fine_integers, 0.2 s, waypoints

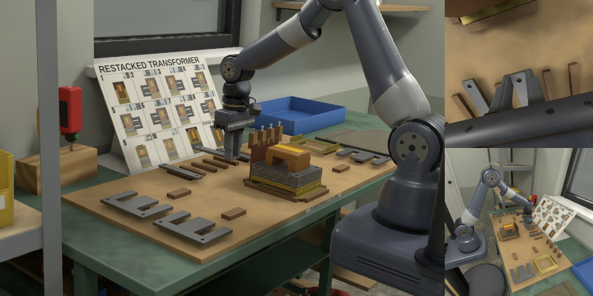R 538 21 937, 0 0 -100, 0 100 0, 21. Base. Camera -356 1169 1375, 60 -75 -28, -77 -64 6
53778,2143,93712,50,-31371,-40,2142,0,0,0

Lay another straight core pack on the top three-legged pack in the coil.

52077,-403,94338,192,-31322,-53,0,1,-1,1
